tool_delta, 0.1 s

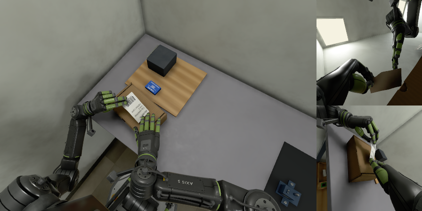R -64 623 104, 16 97 18, -15 -15 98, 29, tips 56 104 74, 27 144 97, 4 153 102, -17 145 97, -40 123 85. L -168 559 256, 93 15 32, -24 93 27, 0, tips 15 -40 124, 24 -51 125, 6 -52 125, -10 -43 56, -22 -42 51. Base. Camera 710, -5 92 38, 100 5 0

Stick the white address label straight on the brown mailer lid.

R509509508500500500499t500500500i501500500m500499500r500500500l499501499 L502519501500500502500t501494498i499504499m500503499r500500500l500500500 B500500500
